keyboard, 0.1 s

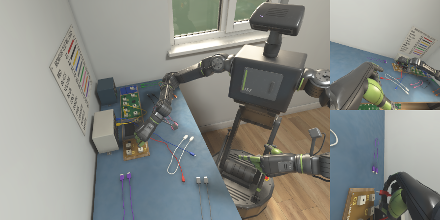R -202 794 690, -58 80 15, -38 -10 -92, 1, tips 18 35 106, 21 56 108, 6 45 63, -10 43 55, -22 42 50. L 271 610 454, -32 50 80, 93 0 37, 72, tips 15 12 123, 15 -106 124, 6 -43 75, -10 -40 66, -22 -39 60. Base. Camera 898, -6 65 76, 100 9 0

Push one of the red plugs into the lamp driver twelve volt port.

R> a20 f11 w2 i3 q3 j3 x1 thumb 0 1 0
